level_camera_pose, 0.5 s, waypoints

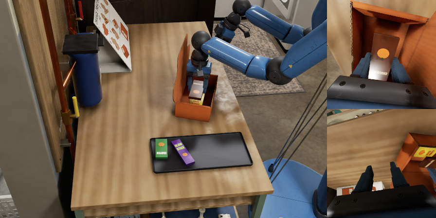R 238 899 1476, -42 91 -2, 8 1 -100, 44. L 153 956 1263, 0 100 -1, -97 1 23, 51. Base. Camera 1822, 1 65 76, 100 -1 0
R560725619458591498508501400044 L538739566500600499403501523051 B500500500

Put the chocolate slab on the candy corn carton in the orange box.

L539752568500600500403500523045
